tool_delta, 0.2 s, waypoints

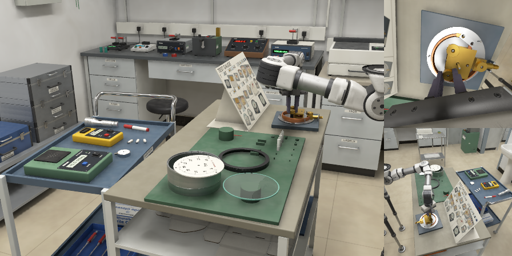R 428 563 1734, 1 100 0, 100 -1 10, 22. Base. Camera 632, -1 35 94, 100 2 0

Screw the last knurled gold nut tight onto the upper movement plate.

R500500500500500592478 B500500500
